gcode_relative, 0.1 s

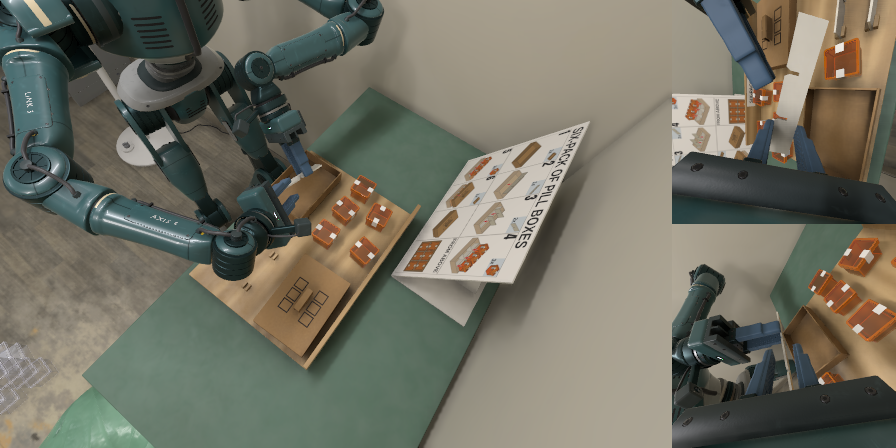R 523 -62 163, -37 81 -46, 71 -7 -70, 26. L 492 4 143, 70 -6 -71, -70 6 -71, 29. Camera 807 -271 739, -26 35 -90, 70 71 8

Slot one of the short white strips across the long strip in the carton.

T1 G91 G1 X-4.4 Y4.8 Z-3.3 A0.3 B0.0 C0.3 S26.1
T2 G91 G1 X0.0 Y0.0 Z0.0 A0.0 B0.0 C0.0 S0.4
